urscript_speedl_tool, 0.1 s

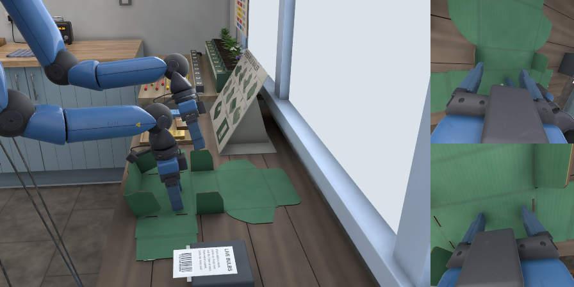R -106 570 934, 17 99 2, 12 0 -99, 80. L -48 474 1057, 29 91 -31, 3 -33 -94, 80. Base. Camera 1447, 0 41 91, 100 1 0

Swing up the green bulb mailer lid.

speedl(in_tool([-0.005, 0.000, 0.029, 0.00, 0.00, 0.00]), a=5) # right
rq_move(38) # right
speedl(in_tool([-0.007, -0.034, -0.014, 0.06, -0.42, 1.50]), a=5) # left
rq_move(0) # left
set_base([0.000, 0.000, 0.00])
